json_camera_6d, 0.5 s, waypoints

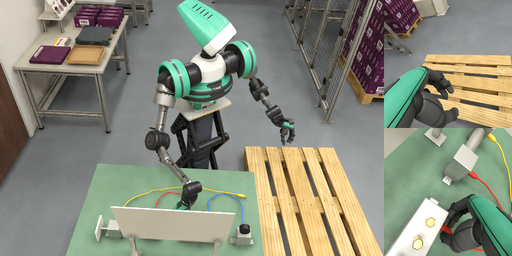R -22 431 1519, 38 74 56, -92 26 29, 12, tips 14 35 124, 24 61 125, 6 61 125, -10 43 56, -22 41 51. L 514 75 1825, 4 92 40, -81 26 -52, 27, tips 15 -26 124, 23 -68 125, 6 -68 125, -10 -40 66, -22 -39 59. Base. Camera 1380, 3 -75 -66
{"right": {"position": [-0.022, 0.431, 1.519], "rotation": [-0.072, 0.624, -0.778, -0.922, 0.255, 0.290], "gripper": 0.012, "thumb": [0.014, 0.035, 0.124], "index": [0.024, 0.061, 0.125], "middle": [0.006, 0.061, 0.125], "ring": [-0.010, 0.043, 0.056], "little": [-0.022, 0.041, 0.051]}, "left": {"position": [0.514, 0.075, 1.825], "rotation": [0.579, 0.306, -0.756, -0.814, 0.260, -0.519], "gripper": 0.027, "thumb": [0.015, -0.026, 0.124], "index": [0.023, -0.068, 0.125], "middle": [0.006, -0.068, 0.125], "ring": [-0.010, -0.040, 0.066], "little": [-0.022, -0.039, 0.059]}, "base": [0.000, 0.000, 0.000]}

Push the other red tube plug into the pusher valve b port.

{"right": {"position": [-0.020, 0.406, 1.514], "rotation": [-0.050, 0.620, -0.783, -0.925, 0.267, 0.271], "gripper": 0.027, "thumb": [0.015, 0.026, 0.124], "index": [0.024, 0.068, 0.125], "middle": [0.006, 0.068, 0.125], "ring": [-0.010, 0.041, 0.062], "little": [-0.021, 0.039, 0.056]}, "left": {"position": [0.514, 0.075, 1.825], "rotation": [0.579, 0.306, -0.756, -0.814, 0.260, -0.519], "gripper": 0.027, "thumb": [0.016, -0.026, 0.124], "index": [0.023, -0.068, 0.125], "middle": [0.006, -0.067, 0.125], "ring": [-0.010, -0.040, 0.066], "little": [-0.021, -0.040, 0.059]}, "base": [0.000, 0.000, 0.000]}
